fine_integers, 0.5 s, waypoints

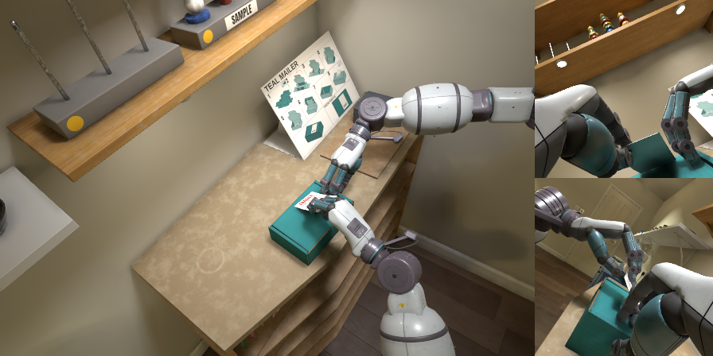R 756 -100 936, -1 50 -87, -3 87 50, 27, tips 21 34 153, 30 81 155, 6 82 154. L 724 13 987, 84 -8 -53, -53 -7 -84, 0, tips 22 -51 153, 30 -66 155, 6 -69 154. Base. Camera 381 412 1722, 54 -39 -74, -70 -70 -14
75566,-9993,93561,-515,30355,8048,2719,2148,3424,15306,3033,8146,15480,575,8220,15409,72417,1308,98726,-16546,16215,-10026,0,2180,-5061,15328,2978,-6634,15469,589,-6858,15431,0,0,0

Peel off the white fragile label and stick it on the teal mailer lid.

75534,-10009,93365,-514,30413,8061,2627,2127,3462,15315,3030,8151,15478,597,8088,15423,72397,1566,97590,-16897,15326,-9753,0,2245,-5956,14997,2945,-6090,15263,614,-6616,15297,9,-32,-1
